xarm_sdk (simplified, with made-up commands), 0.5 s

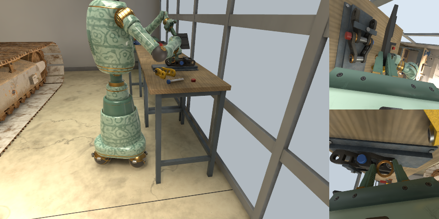R 446 -126 950, 27 60 -75, -96 8 -28, 43. L 524 17 1126, 22 -69 -69, -16 -72 67, 8. Base. Camera -269 -1551 1281, 37 82 -44, 91 -41 2
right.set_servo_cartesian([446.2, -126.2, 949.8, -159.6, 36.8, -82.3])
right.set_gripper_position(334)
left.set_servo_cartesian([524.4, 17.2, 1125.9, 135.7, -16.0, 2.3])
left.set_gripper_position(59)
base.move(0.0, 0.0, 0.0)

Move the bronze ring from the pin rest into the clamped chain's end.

right.set_servo_cartesian([438.6, -95.9, 922.8, -174.3, 43.8, -97.1])
right.set_gripper_position(258)
left.set_servo_cartesian([523.4, 16.5, 1126.5, 135.4, -16.1, 2.4])
left.set_gripper_position(3)
base.move(0.0, 0.1, 0.0)
